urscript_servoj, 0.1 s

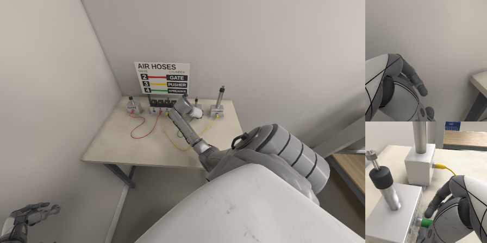R joints 16 14 9 88 -29 -103 137, 545 -558 837, 46 -31 -83, -75 -64 -17, 10, tips 17 33 122, 19 68 123, 7 49 67, -12 47 59. L joints -7 31 -20 135 -1 -74 87, 504 273 910, 37 -44 -82, -77 -64 0, 10, tips 17 -32 122, 18 -70 124, 7 -47 80, -11 -44 71. Torso joints 777. Base. Head -41 47. Camera 113 -52 1474, 51 -45 -74, -66 -75 0
servoj([0.2841, 0.2471, 0.1642, 1.5321, -0.5087, -1.8023, 2.3932]) # right
rq_move(232) # right
set_thumb([0.017, 0.033, 0.122]) # right
set_index([0.019, 0.068, 0.123]) # right
set_middle([0.007, 0.049, 0.067]) # right
set_ring([-0.012, 0.047, 0.059]) # right
servoj([-0.1183, 0.5471, -0.3576, 2.3636, -0.0190, -1.2992, 1.5224]) # left
rq_move(230) # left
set_thumb([0.017, -0.032, 0.122]) # left
set_index([0.018, -0.070, 0.124]) # left
set_middle([0.007, -0.047, 0.080]) # left
set_ring([-0.011, -0.044, 0.071]) # left
set_torso([0.777])
set_base([0.000, 0.000, 0.0000])
set_head([-0.7200, 0.8255])

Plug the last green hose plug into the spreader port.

servoj([0.2845, 0.2475, 0.1650, 1.5359, -0.5093, -1.8057, 2.3905]) # right
set_thumb([0.017, 0.033, 0.121]) # right
set_middle([0.007, 0.047, 0.075]) # right
set_ring([-0.011, 0.044, 0.067]) # right
rq_move(229) # left
set_thumb([0.017, -0.031, 0.123]) # left
set_ring([-0.011, -0.044, 0.070]) # left
set_base([0.000, 0.000, -0.0001])
set_head([-0.7177, 0.8255])
